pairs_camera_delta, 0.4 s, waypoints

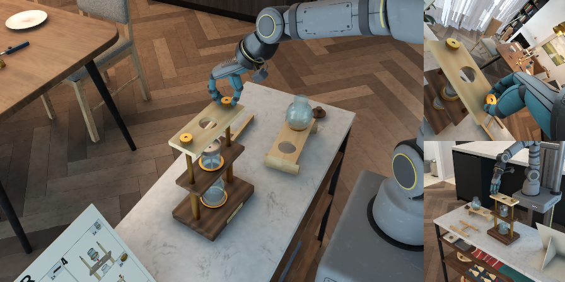R 32 -91 879, 7 73 68, -92 -21 32, 18, tips 11 23 104, 18 54 105, 3 54 105. Base. Camera 843, -5 -72 -69

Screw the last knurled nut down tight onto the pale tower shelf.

position x=-1 y=-3 z=-1 rotation rx=+3.5 ry=+37.9 rz=+37.3 grip=-15 thumb thumb_x=+4 thumb_y=+11 thumb_z=-2 index index_x=-1 index_y=-7 index_z=-2 middle middle_x=+1 middle_y=-2 middle_z=-1 | base forward=+0 left=+0 turn_left=+0.0
